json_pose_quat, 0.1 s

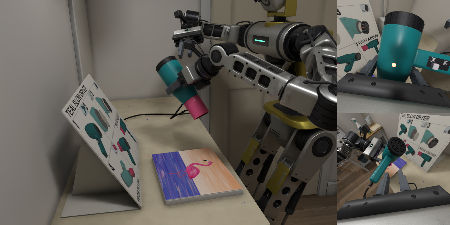R 381 -37 1112, 33 76 -57, 86 -49 -15, 24. L 437 107 1026, 44 -70 -56, -84 -54 2, 77. Base. Camera 631 991 1248, -16 -93 -32, -98 19 -4
{"right": {"position": [0.381, -0.037, 1.112], "rotation": [0.291, -0.783, -0.413, -0.364], "gripper": 0.024}, "left": {"position": [0.437, 0.107, 1.026], "rotation": [0.232, 0.778, -0.419, 0.406], "gripper": 0.077}, "base": [0.000, 0.000, 0.000]}

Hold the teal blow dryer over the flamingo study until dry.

{"right": {"rotation": [0.290, -0.783, -0.413, -0.364]}, "left": {"position": [0.434, 0.111, 1.033], "rotation": [0.287, 0.740, -0.401, 0.457], "gripper": 0.067}}
